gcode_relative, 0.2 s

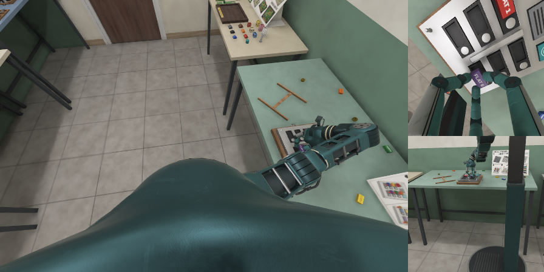R 314 -491 931, 0 0 -100, -85 -53 0, 24, tips 0 -19 152, 20 12 153, -16 9 153. Base. Head -7 62. Camera 94 -8 1571, 47 -5 -88, -12 -99 0

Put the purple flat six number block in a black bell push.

G91 G1 X0.2 Y-0.1 Z-0.5 A0.0 B0.0 C0.0 S8.8
